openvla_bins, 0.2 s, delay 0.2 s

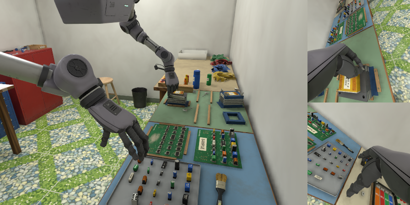R -79 116 533, 2 92 39, 96 9 -26, 96, tips 15 -12 123, 26 105 124, 5 106 125, -16 106 122, -40 102 103. L 98 -55 1281, 4 83 55, -15 -54 83, 0, tips 13 -42 123, 21 -54 125, 5 -45 63, -12 -42 56, -28 -40 51. Base. Camera 1316, -2 -92 -40

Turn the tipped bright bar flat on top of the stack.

128 128 128 128 128 128 255 128 128 128 128 128 128 128 128 128 128 128 128 128 128 128 129 129 127 148 129 124 1 128 128 128 128 128 128 128 128 128 128 128 128 128 128 128 128 128 128
